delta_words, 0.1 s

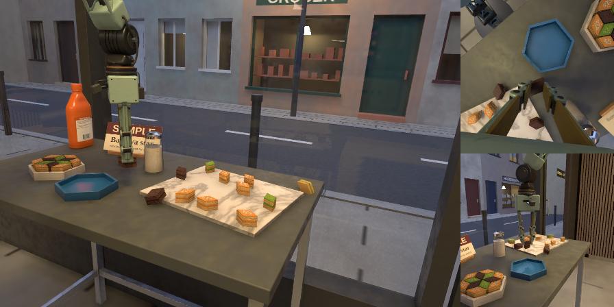R -313 300 970, 1 100 0, -37 0 93, 33. Base. Camera 420, 1 28 96, 100 -5 0

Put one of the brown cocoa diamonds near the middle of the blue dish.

R left 55 near 5 cw 2 tipleft 1 B500500500
